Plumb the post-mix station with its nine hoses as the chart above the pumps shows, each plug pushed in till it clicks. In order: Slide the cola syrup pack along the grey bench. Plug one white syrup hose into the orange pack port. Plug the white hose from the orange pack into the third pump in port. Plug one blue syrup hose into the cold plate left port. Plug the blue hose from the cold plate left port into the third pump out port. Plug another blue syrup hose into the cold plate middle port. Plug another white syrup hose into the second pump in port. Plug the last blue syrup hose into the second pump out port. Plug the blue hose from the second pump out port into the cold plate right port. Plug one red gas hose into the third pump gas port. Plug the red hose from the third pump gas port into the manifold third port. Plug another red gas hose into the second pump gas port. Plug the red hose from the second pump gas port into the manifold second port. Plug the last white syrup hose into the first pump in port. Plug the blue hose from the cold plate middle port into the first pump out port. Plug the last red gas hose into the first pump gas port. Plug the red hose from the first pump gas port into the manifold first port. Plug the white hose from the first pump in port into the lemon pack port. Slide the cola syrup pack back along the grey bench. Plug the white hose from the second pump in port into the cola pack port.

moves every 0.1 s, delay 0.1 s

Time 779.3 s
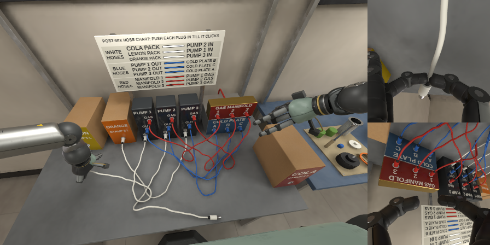C548 R583602350455574550426500433025t500478629i523602629m500520630r477603629e645559247 L390663322465592515486511402000t500509628i523417644m500492631r477418644e368555273

L489500506500518497500t500489493m500519487r500495497
L490499506501518497500t500488492m500521485
L491495505500518497500t500491494m500517489
L491490505500518497500t500489493i500496497m500520486
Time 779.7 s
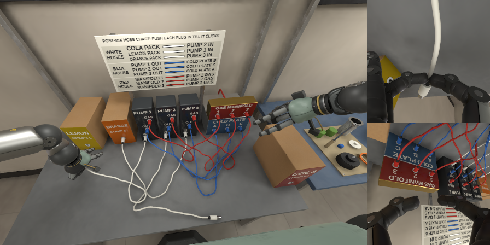C548 R583602350455574550426500433025t500478629i523602629m500520630r477603629e645559247 L386663325474594524461512409000t500509628i523416643m500492631r477414642e362554262

L490485507500518497500m500518488r500498498
L489483507500518497500
L490485508500518497500t500488492i500495497m500521485r500497498
L490490508499518498500t500490493m500518487r500496498e497495492
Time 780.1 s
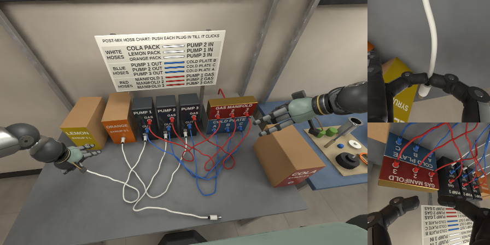C548 R583602350455574550426500433025t500478629i523602629m500520630r477603629e645559247 L382658328485595529439514422000t500509628i523417644m500492631r477416643e359553252

L491496507499518498500t500488492m500521485e499496495
L491504505499518497500t500491494m500517489e499499498
L491512503498518497500e499505501
L491517503498518497500e503508507
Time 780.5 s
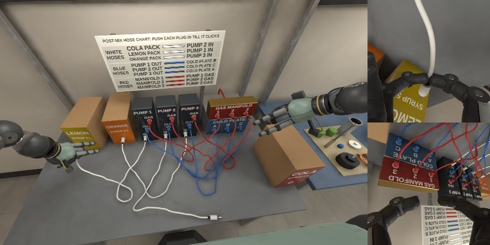C548 R583602350455575549426500433025t500478629i523602629m500520630r477603629e645559247 L378656331496595530421515441000t500509628i523413641m500492631r477412641e358551249

L491522504498518497500e504510510
L491526507498518497500
L491529512498517497500
L491525516498512498500t500489493m500518487
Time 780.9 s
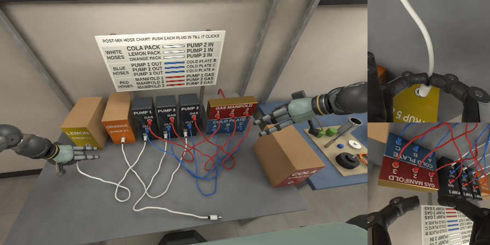C548 R583602350455574550426500433025t500478629i523602629m500520630r477603629e645559247 L374666334508596526408517464000t500510628i523412641m500492631r477412641e359555253

L493519517499507499500t500487492m500521485
L496510513500503500500t500485490m500524481
L498503505t500488493m500520486r500501501
Lt500491494m500517489
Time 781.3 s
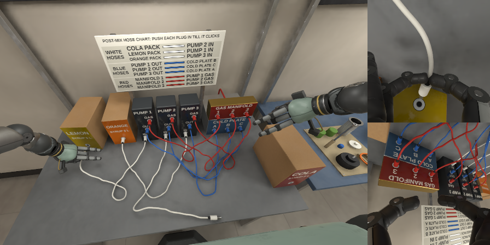C548 R583602350455575549426500433025t500478629i523602629m500520630r477603629e645559247 L371675340513597522405519476000t500509628i523412641m500492631r477412641e364559263

Lr500501500
L500499499r500499500
hold
L499499503500501500500
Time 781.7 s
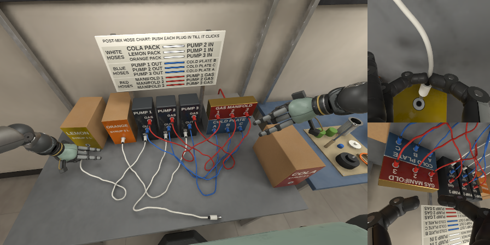C548 R583602350455574550426500433025t500478629i523602629m500520630r477603629e645559247 L371675341513597522405518476000t500509629i523412641m500492631r477415642e364560264

L497498508500503500500r500499499
L497498512500503500500r500502501
L498499511500502500500
L499499509r500504502
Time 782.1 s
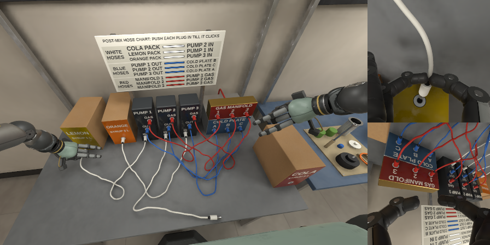C548 R583602350455574550426500433025t500478629i523602629m500520630r477603629e645559247 L370674344514597522404518478000t500509629i523412641m500492631r477413641e365560267

L500499508500501500500
L500499506500502500500
L500498505501503500500r500503502
L500498505502506500500t500489493m500519487r500503502
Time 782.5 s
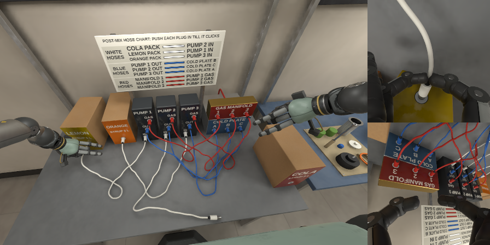C548 R583602350455574550426500433025t500478629i523602629m500520630r477603629e645559247 L370675348514597521404518481000t500509629i523412641m500492631r477417643e368561271

L500499506503509500500t500487491m500522484r500503501
L500499506503510500500t500485490m500524481r500500499
L501498506502510500500t500483488m500527478r500500499
L501498506501507500500t500482486m500529475r500502501
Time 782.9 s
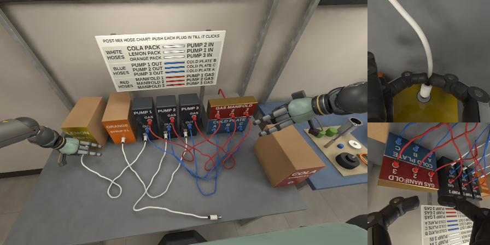C548 R583602350455574550426500433025t500478629i523602629m500520630r477603629e645559247 L370675350516596522402519492000t500509628i523412641m500492631r477420644e368561272

L502496507t500480485m500531472
L502495511t500480484
L503495514
L503495517r500501500
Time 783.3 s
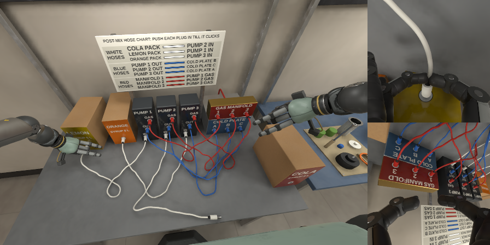C548 R583602350455574550426500433025t500478629i523602629m500520630r477603629e645559248 L370675351518596521402519497000t500509628i523412641m500492631r477421645e369561274

L503495519502501500500
L503495518
hold
L502495513
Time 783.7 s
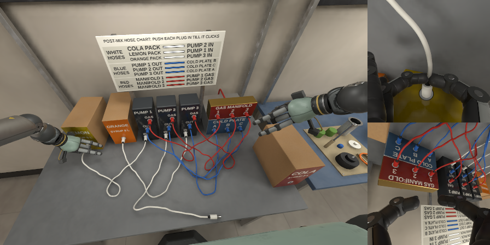C548 R583602351455574550426500433025t500478629i523602629m500520630r477603629e645559249 L370675353518596521402519497000t500509628i523412641m500492631r477423645e371562277

L502496509
L501497506
L501498504
hold
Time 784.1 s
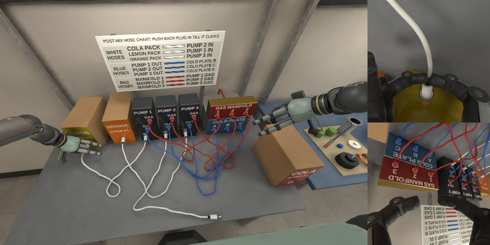C548 R583602351455574550426500433025t500478629i523602629m500520630r477603629e645559248 L370675352518596522402519497000t500509628i523412641m500492631r477422645e370562275

hold
L502497507
hold
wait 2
L501498504t500483487i500498498m500528476r500498499
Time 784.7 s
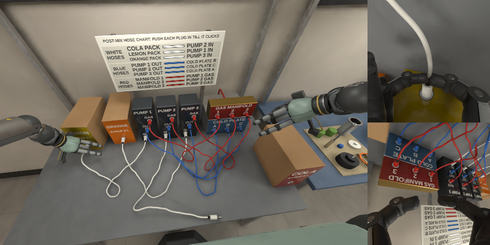C548 R583602350455574550426500433025t500478629i523602629m500520630r477603629e645559248 L370675352518596522402519497000t500509628i523412641m500492631r477422645e370562275

L500499502500500500500t500494494i500496497m500514488r500489494
Lt500507500i500488491m500495498r500484491
L500499502t500513502m500488500r500481488
L500498501t500514503m500486501r500484489
L500498497t500511501i500496496r500489492
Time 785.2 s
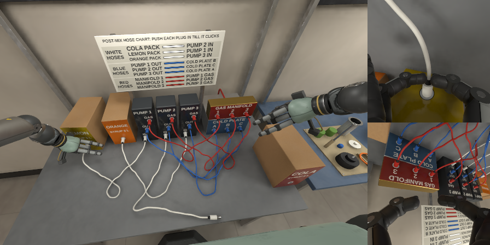C548 R583602350455575549426500433025t500478629i523602629m500520630r477603629e645559247 L370675352518596522402519497008t500514628i523405636m500488629r477408637e370562274

L499493492t500505500i500496496m500496501
L498487488t500501499i500496496
L497482485m500501500
L497481483t500499500
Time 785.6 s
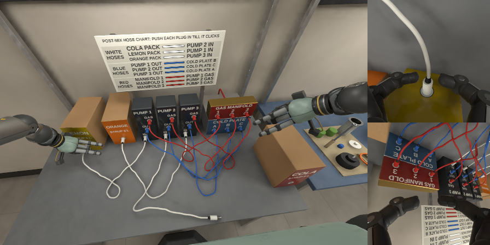C548 R583602350455574550426500433025t500478629i523602629m500520630r477603629e645559247 L369672349518596522402519497027t500523629i523399631m500479631r477397629e368560271

L497483485
L498487489
L499493494
hold
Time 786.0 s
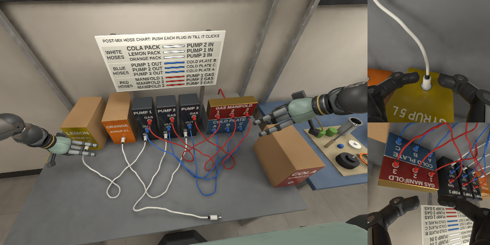C548 R583602350455574550426500433025t500478629i523602629m500520630r477603629e645559247 L368665344518596522402519497026t500522629i523398629m500479631r477397629e363556264

hold
L500488492501501501500
L500475484502502501500
L504462481505504502500
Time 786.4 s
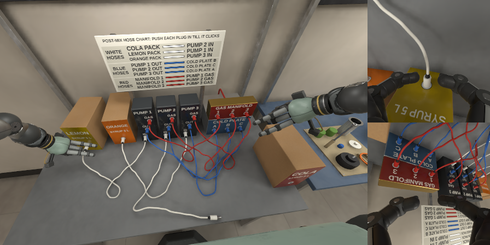C548 R583602350455575549426500433025t500478629i523602629m500520630r477603629e645559247 L368663342517596522402518498026t500522629i523398629m500479631r477397629e362554261

L510453481508506503500
L515450485510509503500
L518449488512510503500
L520451488513511502500
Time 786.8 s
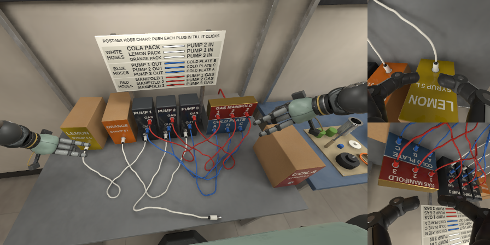C548 R583602350455574550426500433025t500478629i523602629m500520630r477603629e645559247 L372644336516594531401514509026t500522629i523398629m500479631r477397629e356550243

L520452486514512502500
L520453485514512501500
L520453485513512500500
L519454486513513499500
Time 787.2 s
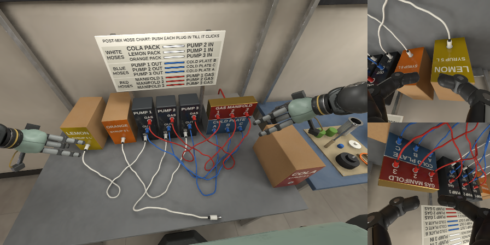C548 R583602350455574549426500433025t500478629i523602629m500520630r477603629e645559247 L381623330519586547404507527026t500522629i523398629m500479631r477397629e354552224

L517458488513512499500
L514467490510509499500
L510476493507507499500e503509488
L506488496
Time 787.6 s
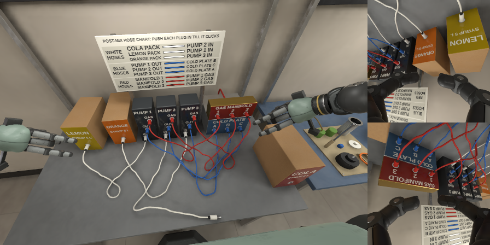C548 R583602350455574550426500433025t500478629i523602629m500520630r477603629e645559248 L388605326528576558410500543026t500522629i523398629m500479631r477397629e356556211

L502496498501501499500
hold
hold
B500499500
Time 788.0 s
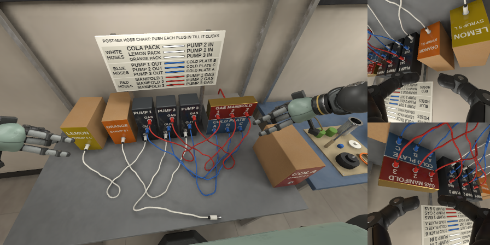C548 R583602350455575549426500433025t500478629i523602629m500520630r477603629e645559248 L390602325531574559411500546026t500522629i523398629m500479631r477397629e356558210

B498492500
B495480500
L503498499 B492466500
B489454499
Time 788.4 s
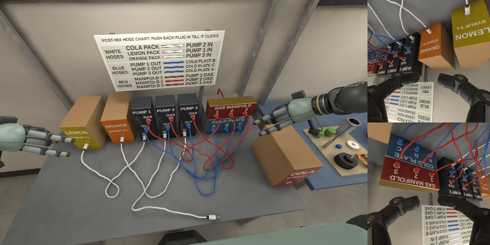C548 R584602350456575549426500433025t500478629i523602629m500520630r477603629e648559247 L390603325532574559411501546026t500522629i523398629m500479631r477397629e358558209

B487447499
R503500499500499501500 B486442499
R499499499 B486442499
B487446499
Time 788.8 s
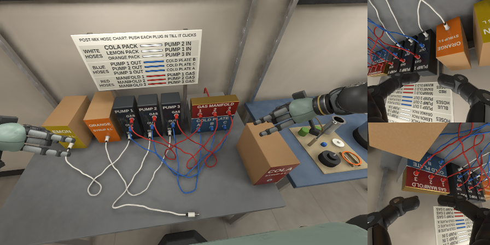C548 R584602350455574549426500433025t500478629i523602629m500520630r477603629e645559247 L390602325531574559411500546026t500522629i523398629m500479631r477397629e356558210

B489454499
B491465499
B494477500
hold
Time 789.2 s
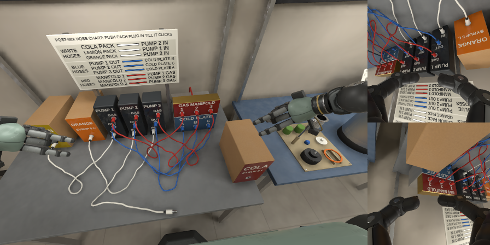C548 R583602350454574549426499432025t500478629i523602629m500520630r477603629e643559248 L389602325531575559411500546026t500522629i523398629m500479631r477397629e354558210

hold
hold
hold
R504500498
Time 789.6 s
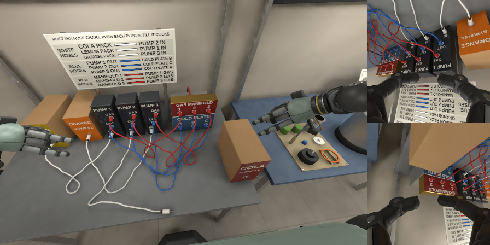C548 R583602350455574549426500432025t500478629i523602629m500520630r477603629e646558248 L389603325531574559411500546026t500522629i523398629m500479631r477397629e357558210

hold
hold
hold
hold
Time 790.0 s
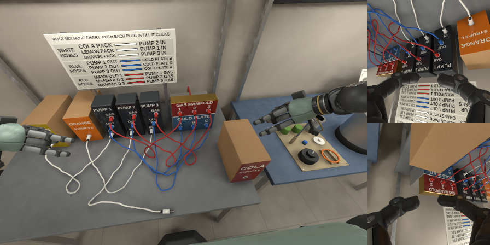C548 R583602350455574549426500432025t500478629i523602629m500520630r477603629e645559248 L389602325531574559411500546026t500522629i523398629m500479631r477397629e356558210

hold
R503506499501496501500t500498500m500502500
R508514499501491501500t500494500m500506500
R512521499501487502500t500491501m500509500
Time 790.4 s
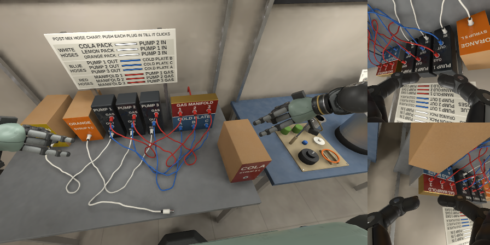C548 R584603350453574548428500431026t500478629i523602629m500521630r477603629e646559247 L390602325531574559411500546026t500522629i523398629m500479631r477397629e356558210

R513526499502484503500t500489502m500511502
R513527500502483503500t500488507m500512507
R513527499502483503500t500487511m500512511
R513527499501483503500t500487513m500511513
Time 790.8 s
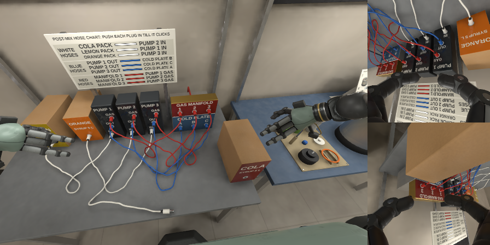C548 R588614350441571538445499416047t500467631i523602629m500532633r477603629e645558249 L390602325531574559411500546026t500522629i523398629m500479631r477397629e356558210

R514527500501482503500t500490510m500509509
R514528500501483503500m500505505
R513529500501483503500
R511530500501483503500
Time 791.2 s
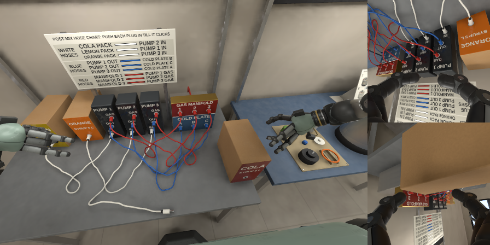C548 R594626350430568522469499405074t500453644i523602629m500545646r477603629e643554259 L390602325531574559411500546026t500522629i523398629m500479631r477397629e356558210

R508530500501483503500
R504530499500483503500
R501531498501483503500
R497535498501485502500
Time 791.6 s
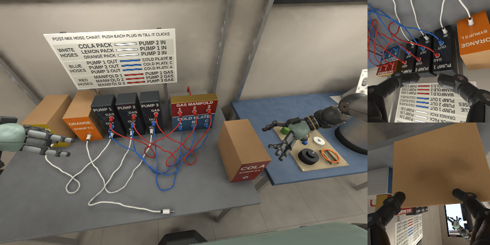C548 R598639350423564503495499400075t500453645i523602629m500546646r477603629e637553279 L390602325531574559411500546026t500522629i523398629m500479631r477397629e356558210

R494538498500488502500
R493533497500493501500
R494525497
R497512498
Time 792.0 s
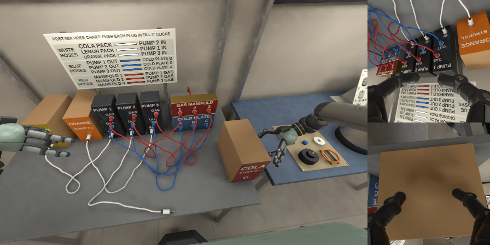C548 R596655349422561489514500401075t500453645i523602629m500546646r477603629e627560293 L390602325531575559411500546026t500522629i523398629m500479631r477397629e356558209

hold
hold
hold
hold
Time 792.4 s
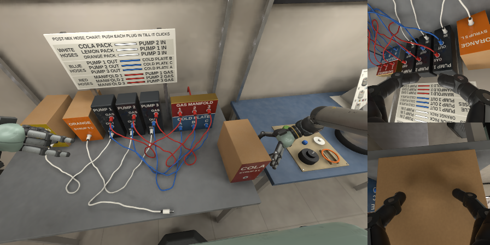C548 R595658349422562490513500401075t500453645i523602629m500546646r477603629e627562294 L390602325531574559411500546026t500522629i523398629m500479631r477397629e356558210

hold
R501499499
hold
hold
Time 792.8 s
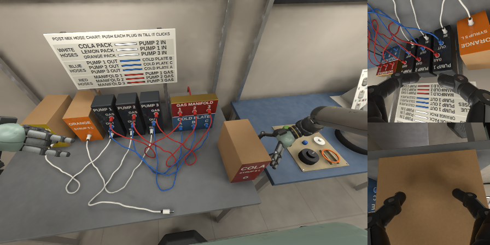C548 R595658349422562490513500401075t500453645i523602629m500546646r477603629e627562293 L390602325531574559411500546026t500522629i523398629m500479631r477397629e356558209

hold
R496508499
R493518498
R491524498
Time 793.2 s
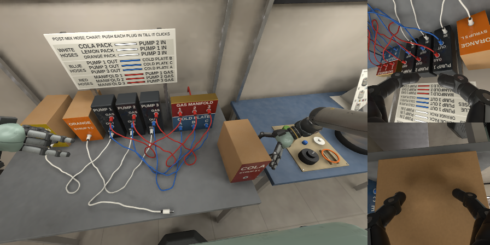C548 R594661349422562490513500401075t500453645i523602629m500546646r477603629e627563294 L390602325531574559411500546026t500522629i523398629m500479631r477397629e356558210

R490524498
R488517497
R488509497501500500500
R493503497
